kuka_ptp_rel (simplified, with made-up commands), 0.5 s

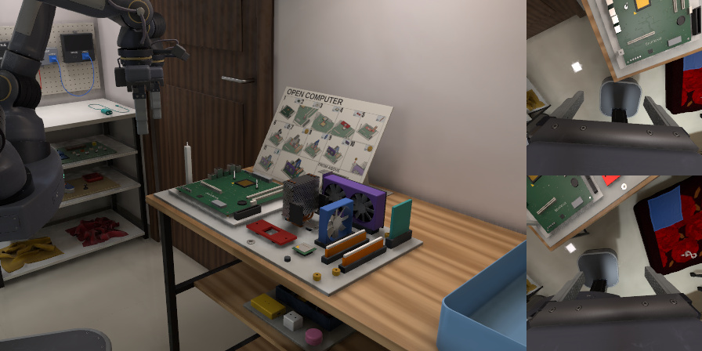R joints -8 7 2 106 -21 72 18, 386 -221 1059, 0 0 -100, 0 -100 0, 110. L joints -23 25 -1 99 -20 65 32, 432 104 1012, 0 0 -100, 0 -100 0, 110. Torso joints 511. Base. Camera 369 -1291 1315, 24 91 -34, 97 -26 0

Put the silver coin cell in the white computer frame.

R: PTP_REL {A1 0.05, A2 -0.07, A3 -0.03, A4 0.05, A5 0.02, A6 -0.03, A7 -0.09}
L: PTP_REL {A1 -0.08, A2 0.00, A3 0.01, A4 0.01, A5 -0.02, A6 0.02, A7 0.09}
SET_base({forward 87.5, left -123.4, turn_left 12.92})
